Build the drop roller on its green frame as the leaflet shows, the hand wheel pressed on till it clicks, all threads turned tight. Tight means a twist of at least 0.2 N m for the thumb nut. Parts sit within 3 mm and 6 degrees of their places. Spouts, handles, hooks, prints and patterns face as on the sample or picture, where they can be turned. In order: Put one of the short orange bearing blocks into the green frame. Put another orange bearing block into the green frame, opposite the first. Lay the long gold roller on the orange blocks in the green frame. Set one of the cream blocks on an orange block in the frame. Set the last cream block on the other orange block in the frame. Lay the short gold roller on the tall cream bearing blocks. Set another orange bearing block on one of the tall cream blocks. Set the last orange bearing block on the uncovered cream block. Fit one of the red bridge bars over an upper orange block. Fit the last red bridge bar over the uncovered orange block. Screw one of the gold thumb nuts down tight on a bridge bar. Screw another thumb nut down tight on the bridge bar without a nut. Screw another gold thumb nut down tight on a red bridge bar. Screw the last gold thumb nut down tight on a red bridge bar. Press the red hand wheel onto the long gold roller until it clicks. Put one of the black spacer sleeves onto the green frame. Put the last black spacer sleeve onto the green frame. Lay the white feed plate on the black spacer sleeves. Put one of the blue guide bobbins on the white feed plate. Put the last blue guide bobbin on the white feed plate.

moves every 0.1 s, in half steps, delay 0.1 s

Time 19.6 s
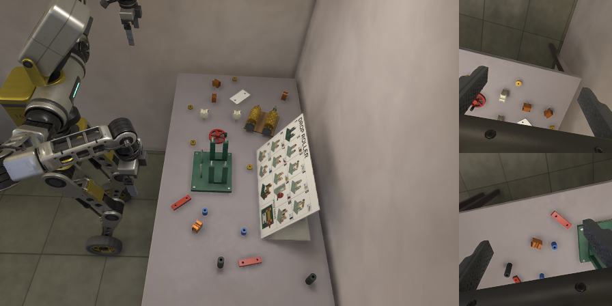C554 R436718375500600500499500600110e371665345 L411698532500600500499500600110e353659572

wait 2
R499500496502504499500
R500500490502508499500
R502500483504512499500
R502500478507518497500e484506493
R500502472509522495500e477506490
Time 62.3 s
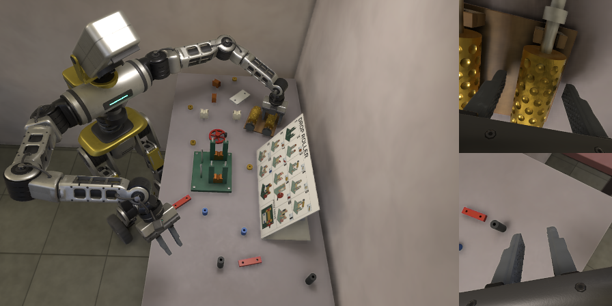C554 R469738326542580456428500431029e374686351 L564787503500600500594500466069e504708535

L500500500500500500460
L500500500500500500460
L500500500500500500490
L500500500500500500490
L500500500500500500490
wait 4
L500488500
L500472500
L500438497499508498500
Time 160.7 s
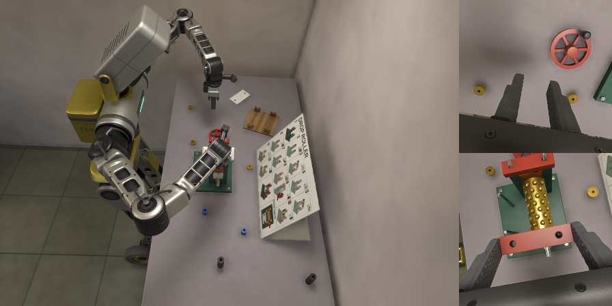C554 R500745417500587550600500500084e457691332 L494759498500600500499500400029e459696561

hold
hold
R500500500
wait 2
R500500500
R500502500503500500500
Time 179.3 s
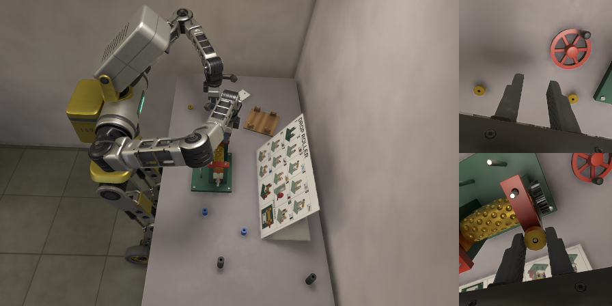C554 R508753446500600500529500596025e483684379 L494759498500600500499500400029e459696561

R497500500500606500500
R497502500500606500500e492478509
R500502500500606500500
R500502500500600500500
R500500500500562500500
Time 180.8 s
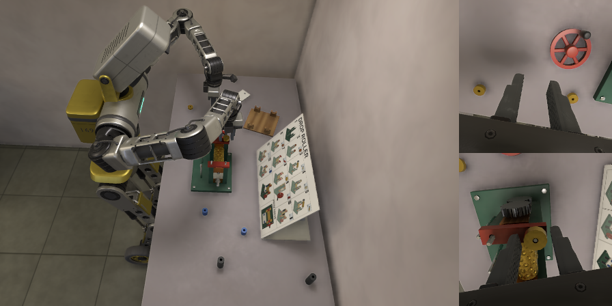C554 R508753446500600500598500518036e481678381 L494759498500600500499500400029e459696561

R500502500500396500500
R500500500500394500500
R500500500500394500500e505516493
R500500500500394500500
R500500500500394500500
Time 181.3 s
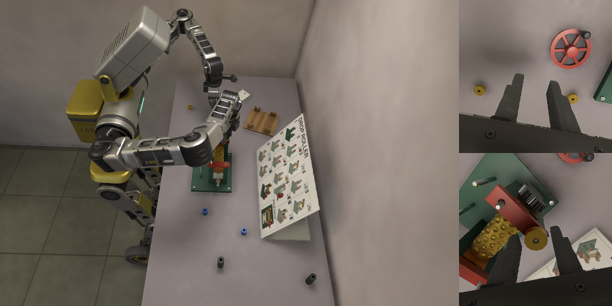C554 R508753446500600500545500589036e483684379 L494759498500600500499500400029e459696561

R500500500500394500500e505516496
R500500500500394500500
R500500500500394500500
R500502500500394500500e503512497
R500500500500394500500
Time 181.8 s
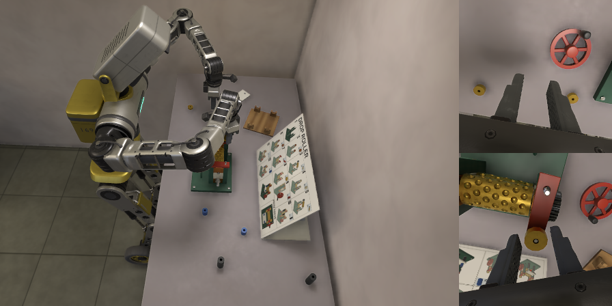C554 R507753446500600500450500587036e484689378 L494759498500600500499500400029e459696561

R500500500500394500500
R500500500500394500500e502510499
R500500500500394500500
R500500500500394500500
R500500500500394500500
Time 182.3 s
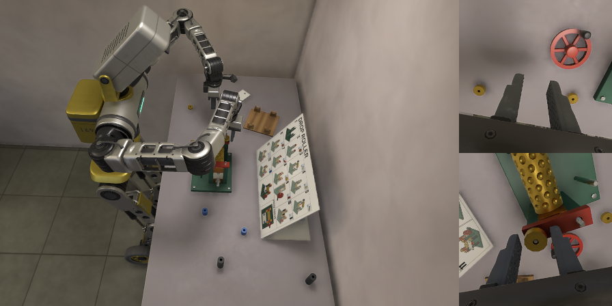C554 R507753446500600500400500507036e485692378 L494759498500600500499500400029e459696561

R500500500500394500500e502508499
R500500500500394500500
R500500500500394500500
R500502500500394500500e500508497
R500500500502394499500
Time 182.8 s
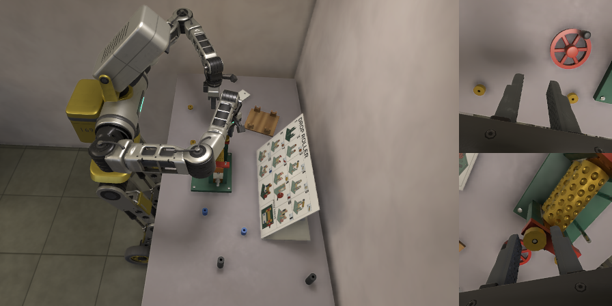C554 R507753446499600500439500421036e486695377 L494759498500600500499500400029e459696561

R500500500500394500500
R500500500500394500500e500506497
R500500500500394500500
R500500500500394500500
R500500500500394500500
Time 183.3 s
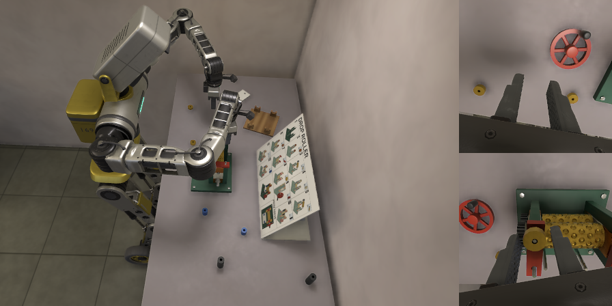C554 R508753446500600500532500405036e486697377 L494759498500600500499500400029e459696561

R500500500500402500464e500502500
R500500500500438500500
hold
hold
R500500500500500500500
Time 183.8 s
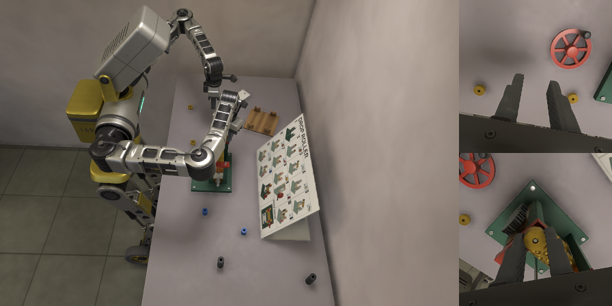C554 R507753446500600500584500446024e486698377 L494759498500600500499500400029e459696561

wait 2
R500500500500522500500
R500500500500548500500
R500500500500574500500
R500500500500594500500e497488497
R500500500500604500500
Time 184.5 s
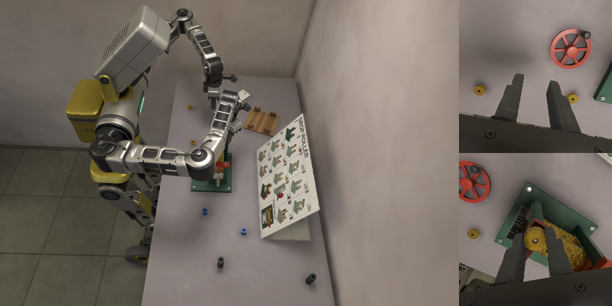C554 R507753446500600500563500422024e486698377 L494759498500600500499500400029e459696561

R502500499500606500500
R502500499500606500500
R502500499500606500500e498488501
R502500499500606500500
R502500499500606500500
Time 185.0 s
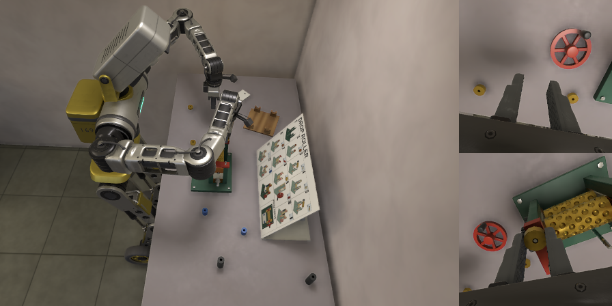C554 R507753446500600500471500404024e486696377 L494759498500600500499500400029e459696561

R500500497500606500500e498488501
R500500497500606500500
R500500497498606501500
R500500497498608501500e497488500
R500500497498608501500
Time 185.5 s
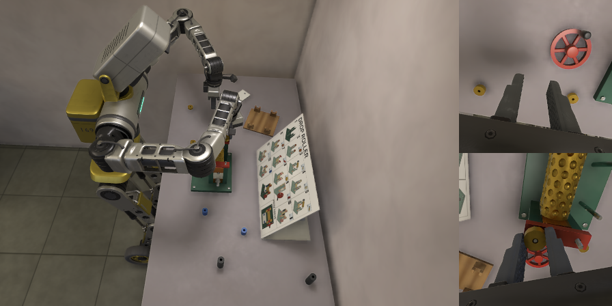C554 R508753446500600501404500471024e485693377 L494759498500600500499500400029e459696561

R500500497498606501500
R500500497498606501500e497484503
R499500496498606501500
R497500497498606501500
R497500497498606501500e497484505
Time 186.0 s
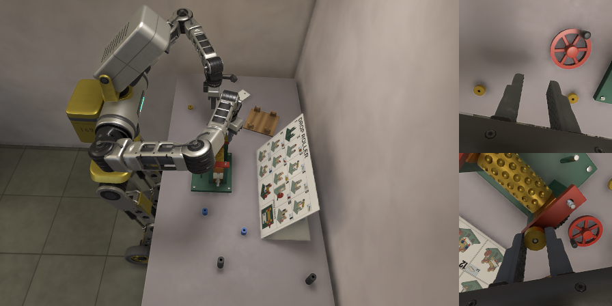C554 R508753446500600500423500564024e485690378 L494759498500600500499500400029e459696561

R497500497498606501500
R499500498498606501500
R499500498498606501500e495482504
R499500498500606500500
R499500498500606500500
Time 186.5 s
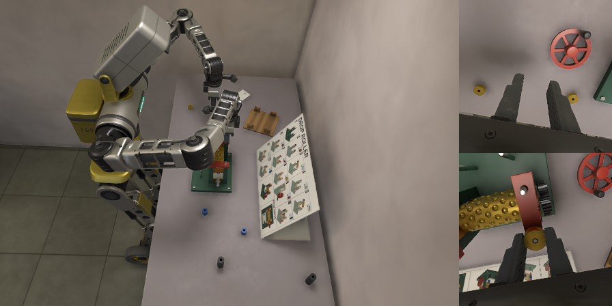C554 R508753446500600500510500599024e484686379 L494759498500600500499500400029e459696561

R497500500501606502500e493478508
R497500500501606502500
R497500500500606500500
R497500500500606500500
R498500501500598500500e492480509
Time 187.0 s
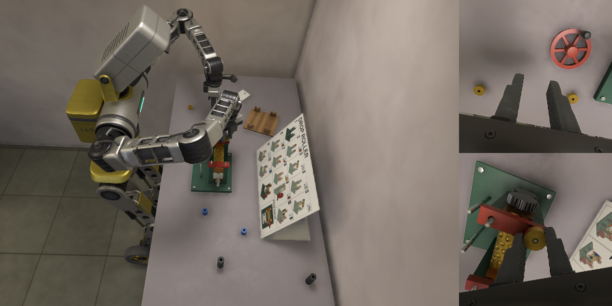C554 R508753446500600500588500547024e482681380 L494759498500600500499500400029e459696561

R500500500500562500500
hold
R500500500500504500500
hold
hold
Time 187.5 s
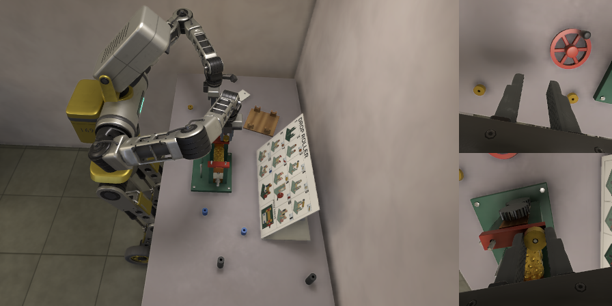C554 R508754446500600500600500501024e481678382 L494759498500600500499500400029e459696561

R500500500500500500512
hold
hold
hold
R500500500500496500500
R500500500500478500500
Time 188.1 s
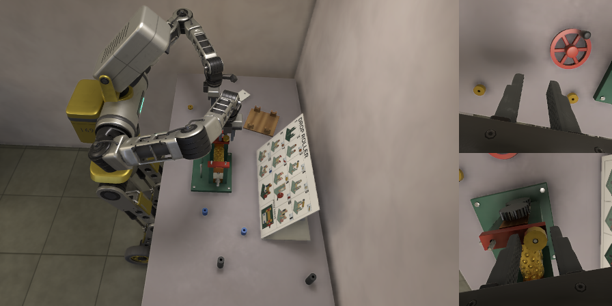C554 R508754446500600500600500501036e481678382 L494759498500600500499500400029e459696561

R500500500500454500500
R500500500501426502500
R500500500500406500500e506516495
R500500500500398500500
R500500500500394500500
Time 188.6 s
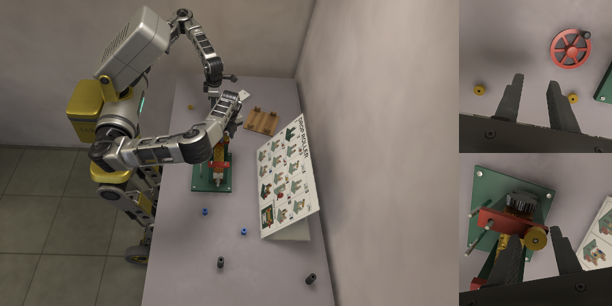C554 R508753446500600500582500558036e482681380 L494759498500600500499500400029e459696561

R500502500500394500500e506518495
R500500500500394500500
R498500501500394500500
R500500500500394500500e503514497
R500500500500394500500
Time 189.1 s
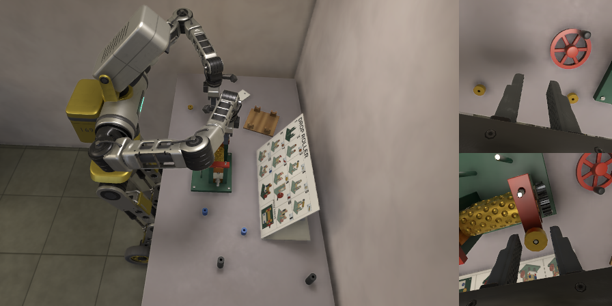C554 R507754446500600500497500600036e484687379 L494759498500600500499500400029e459696561

R500500500500394500500
R500502500500394500500e503512497
R500500500500394500500
R500500500500394500500
R500500500500394500500e502512496
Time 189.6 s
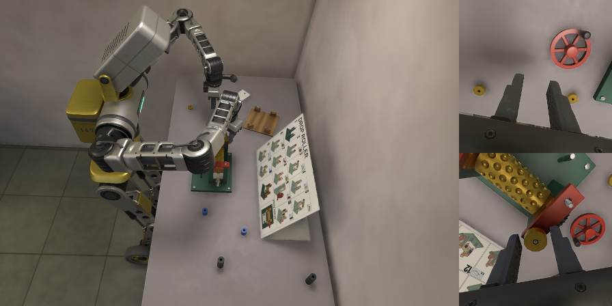C554 R507754446500600500415500553036e485690378 L494759498500600500499500400029e459696561

R502500499500394500500
R500500500500394500500
R500500500500394500500e502510499
R500500500500394500500
R500500500500394500500
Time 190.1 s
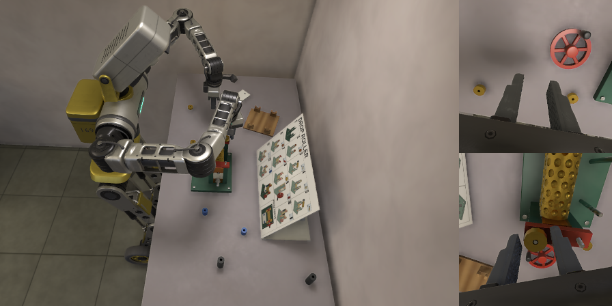C554 R508754446500600500409500459036e485694377 L494759498500600500499500400029e459696561

R500500500500394500500e502508499
R500500500500394500500
R500500500500394500500
R500502500500394500500e500508497
R500500500500394500500
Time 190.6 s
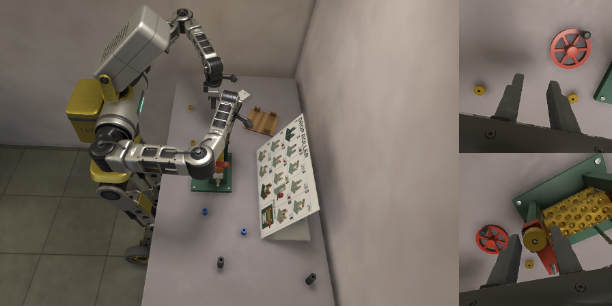C554 R508754446500600500484500401036e486697377 L494759498500600500499500400029e459696561

R500500500500394500500
R500500500501394502500e500508497
R500500500501394502500
R500500500502400499464
R500500500500436500500e500500500
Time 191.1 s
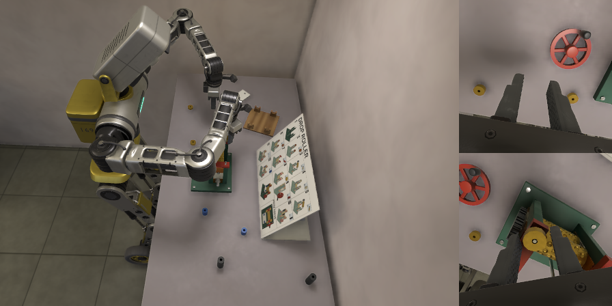C554 R508754446499600500573500432036e486699377 L494759498500600500499500400029e459696561

hold
hold
hold
hold
R500500500500522500500
R500500500500548500500
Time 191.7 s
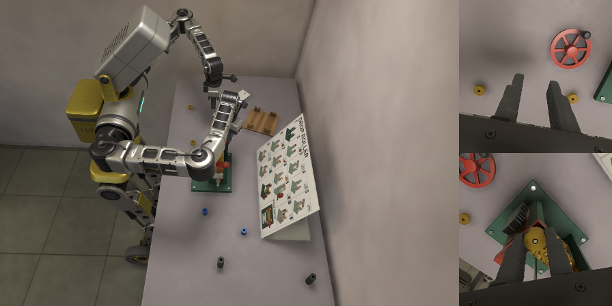C554 R507754446499600500584500445024e486699377 L494759498500600500499500400029e459696561

R500500500500574500500
R500500500500594500500e499492498
R502500499499604498500
R502500499499606498500
R502500499500606500500e498488501
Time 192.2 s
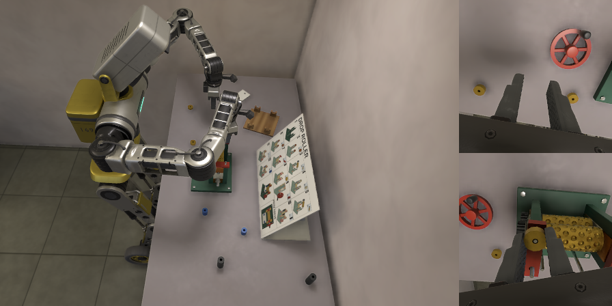C554 R507754446499600500520500402024e486698377 L494759498500600500499500400029e459696561

R502500499500606500500
R502500499497606500500
R502500499497608500500e497486500
R500500497498608501500
R500500497498606501500
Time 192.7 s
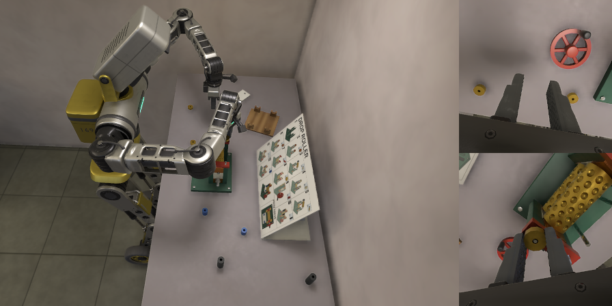C554 R507754446500600501429500429024e486695377 L494759498500600500499500400029e459696561

R500500497498606501500
R500500497498606501500e498486504
R500500497498606501500
R500500497498606501500
R500500497498608501500e497486503
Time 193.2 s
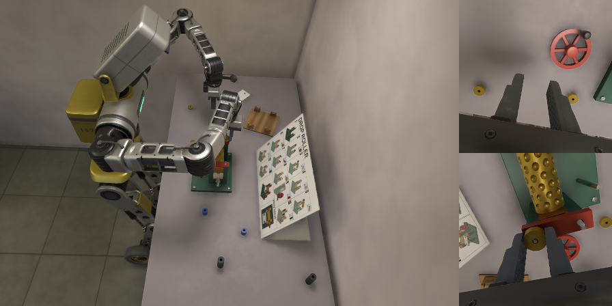C554 R508754446500600501402500519024e485692377 L494759498500600500499500400029e459696561

R499500496498608501500
R497500497498606501500
R497500497498606501500e497486503
R497500497500606503500
R497500497500606503500e495480504
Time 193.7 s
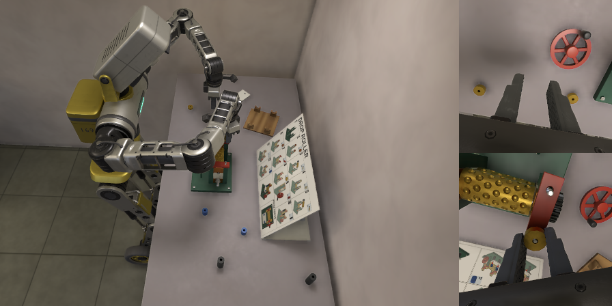C554 R508754446500600500462500593024e485689378 L494759498500600500499500400029e459696561

R499500498500606500500
R499500498500606500500
R499500498500606500500e495484504
R497500500500606500500
R497500500500606500500e493478508
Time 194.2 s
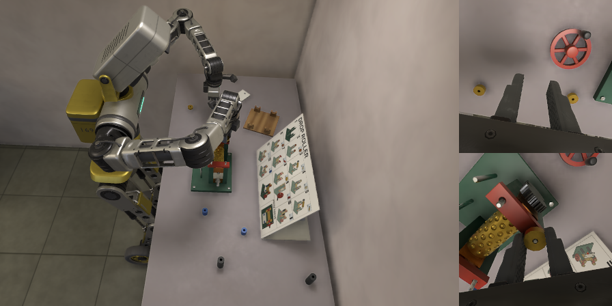C554 R508754446500600500556500583024e484685379 L494759498500600500499500400029e459696561

R497500500500606500500
R497500500500606500500
R498500501500600500500e493480508
R500500500500564500500
hold
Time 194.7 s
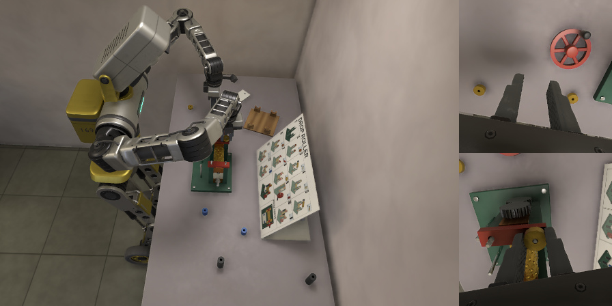C554 R508754446500600500600500505024e482680381 L494759498500600500499500400029e459696561

hold
hold
R500500500500500500512
hold
hold
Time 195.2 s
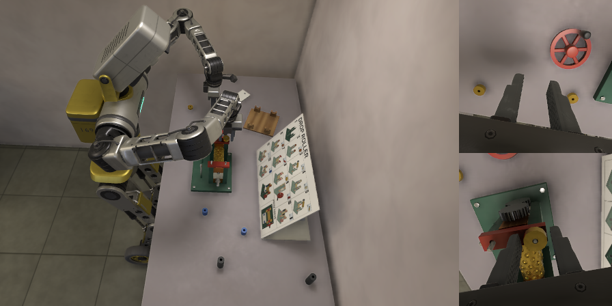C554 R508754446500600500600500500036e482679381 L494759498500600500499500400029e459696561

hold
R500500500500488500500
R500500500500466500500
R500500500500440500500
R500500500500416500500e505514496
R500500500500400500500
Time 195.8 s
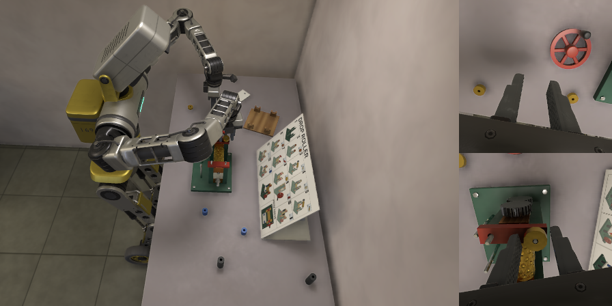C554 R508754446500600500597500524036e482681381 L494759498500600500499500400029e459696561

R500500500500394500500
R500500500500394500500e505514496
R500500500500394500500
R500500500500394500500
R500502500500394500500
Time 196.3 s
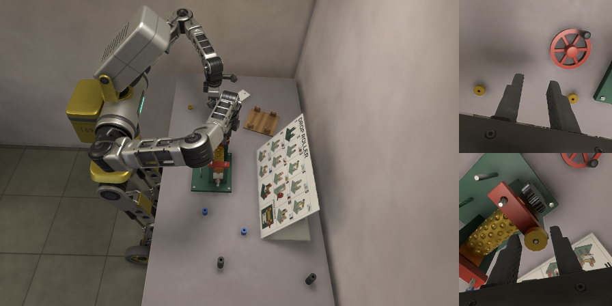C554 R508754446500600500536500593036e484685379 L494759498500600500499500400029e459696561

R500500500500394500500e503514497
R500500500500394500500
R500500500500394500500
R500500500500394500500e503512497
R500500500500394500500
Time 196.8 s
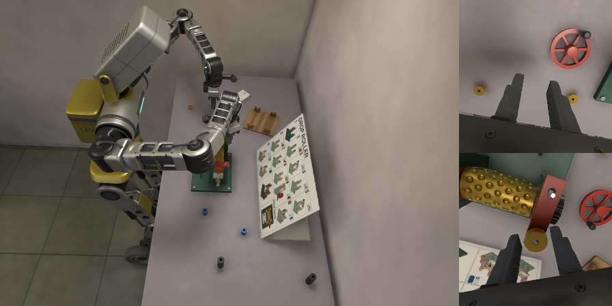C554 R508754446500600501442499581036e485690378 L494759498500600500499500400029e459696561

R500500500500394500500
R500500500500394500500e502510499
R500500500500394500500
R500500500500392500500
R500500500500392500500e502508499
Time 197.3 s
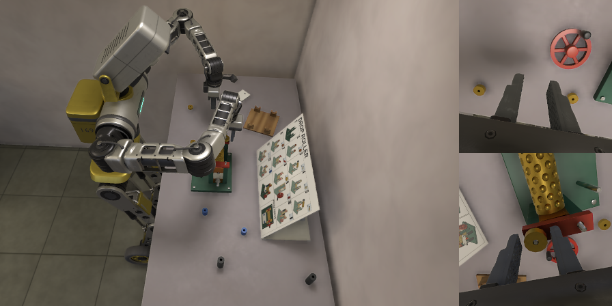C554 R508754446499600500400499497036e485693377 L494759498500600500499500400029e459696561

R500500500500394500500
R500500500502394499500
R500502500502394499500e500506497
R500500500500394500500
R498500501500394500500
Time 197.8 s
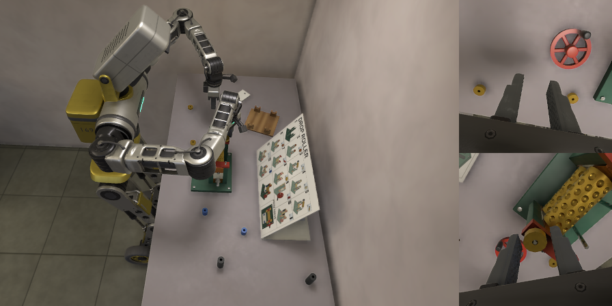C554 R508754446500600500448500415036e486696377 L494759498500600500499500400029e459696561

R500500500500394500500
R500500497500394500500e500506497
R500500500500394500500
R500500500500394500500
R500500500500394500500e500502500
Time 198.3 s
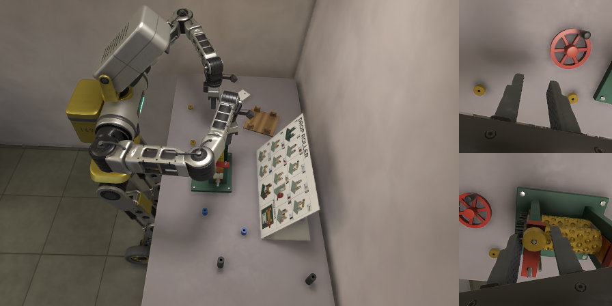C554 R508754446500600500542500409036e486698377 L494759498500600500499500400029e459696561

R500500500500416500464
R500500500500458500500
hold
hold
hold
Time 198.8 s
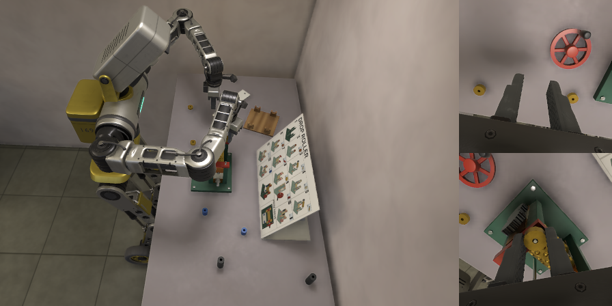C554 R507754446500600500585500447025e486699377 L494759498500600500499500400029e459696561

hold
R500500500500522500500
R500500500500548500500
R500500500500574500500
R500502500500594500500e499492498
R502502499500604500500
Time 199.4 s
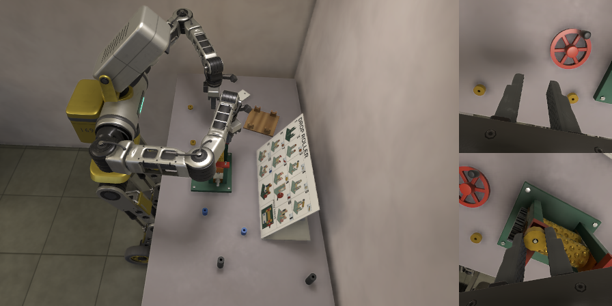C554 R507754446500600500556500417024e486699377 L494759498500600500499500400029e459696561

R502502499500606500500
R502502499500606500500e500492503
R502502499500606500500
R502502499500608500500
R502502499500608500500e498488501
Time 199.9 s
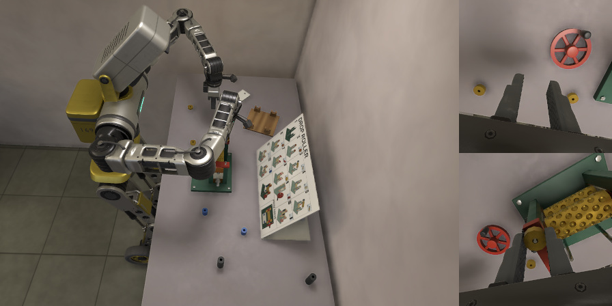C554 R507754446500600500463500407024e486697377 L494759498500600500499500400029e459696561

R500502497500606500500
R500502497500602500500
R500502497498578501500
R500502497498550501500
R500502497498538501500
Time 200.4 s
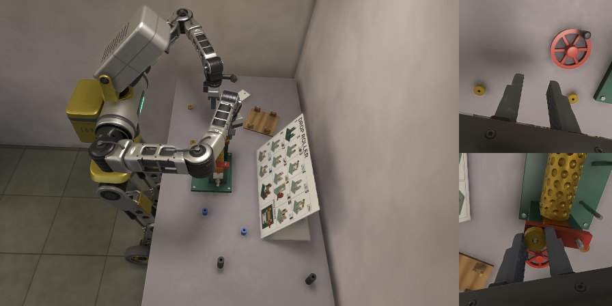C554 R508754446500600501406500466024e486695377 L494759498500600500499500400029e459696561

R500502497498536501500e498490501
R500502497498534501500
R500502497498538501500
R499502496498564501500
R499502496498592501500
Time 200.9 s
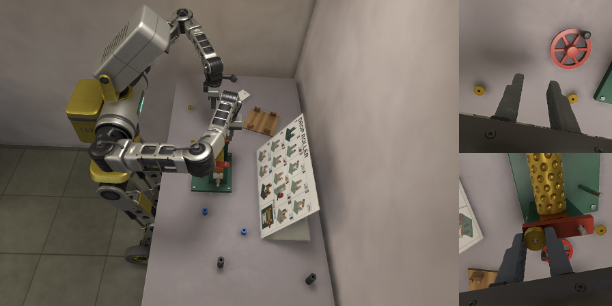C554 R508754446500600501400500502024e485693377 L494759498500600500499500400029e459696561

R499502496498604501500e497486503
R499502496498606501500
R497502497498606501500
R497502497498602501500e497486503
R497502497498576501500
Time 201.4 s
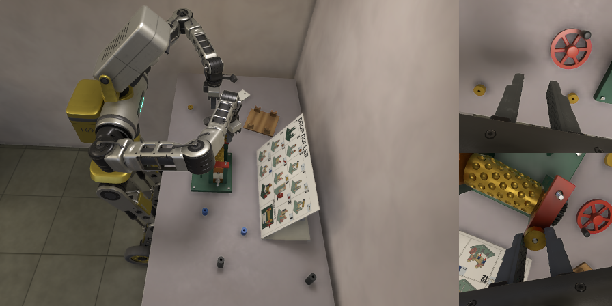C554 R508754446500600500444500583024e485690378 L494759498500600500499500400029e459696561

R497502497500550503500
R497502497500538503500
R497502497498536501500
R497502497500534500500
R499502498500540500500e498492501
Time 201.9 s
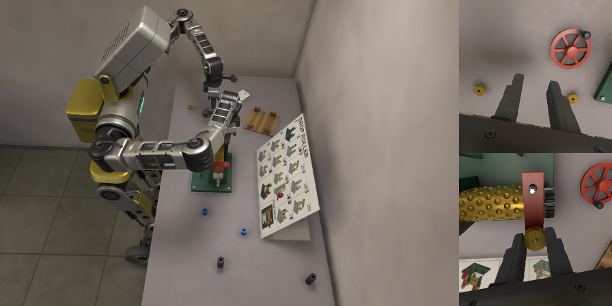C554 R508754446500600500486500599024e484689378 L494759498500600500499500400029e459696561

R499502498498564501500
R497502500498584501500e497484505
R497502500500574500500
R497502500500550500500
R497502500500538500500
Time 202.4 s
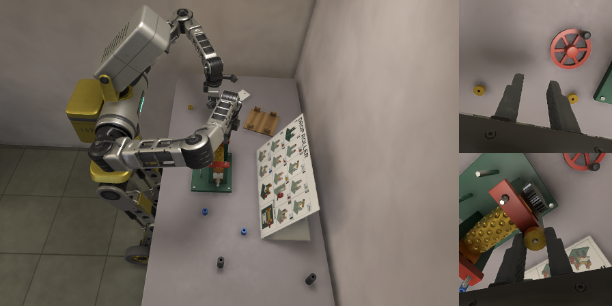C554 R508754446500600500544500590024e484685379 L494759498500600500499500400029e459696561

R497502500500536500500
R497502500500534500500
R497502500500534500500e497488505
R497502500500534500500
R497502500501534502500
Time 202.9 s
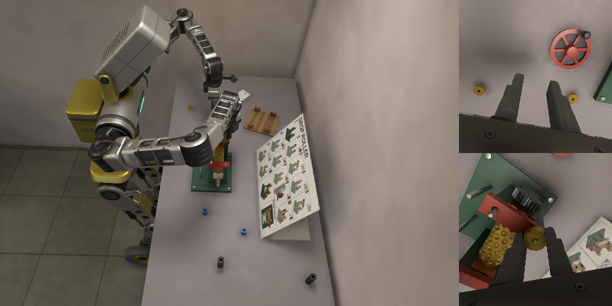C554 R508754446500600500571500571024e483684380 L494759498500600500499500400029e459696561

R497502500501534502500
R498502501500534500500
R498502501500536500500
R498502501500540500500
R498502501500564500500
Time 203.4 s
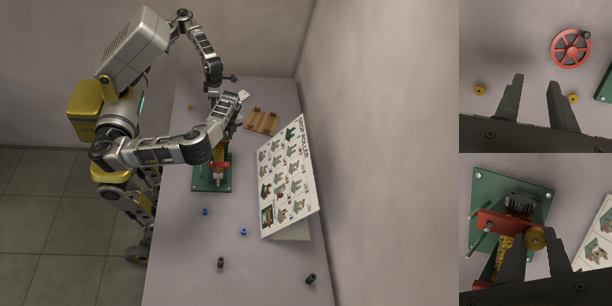C554 R508754446500600500590500544024e483682380 L494759498500600500499500400029e459696561

R498502501500582500500e493482508
R498502501500558500500
R500502500500522500500
hold
hold
